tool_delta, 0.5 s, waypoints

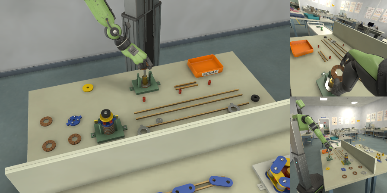R -16 807 976, 21 95 24, 74 0 -67, 30, tips 16 16 108, 16 78 108, 7 45 64, -10 42 56. Base. Camera 1749, -1 72 69, 100 1 0

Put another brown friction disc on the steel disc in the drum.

R499500530492505534485t499504499i501495498m500499501r500500500 B500500500
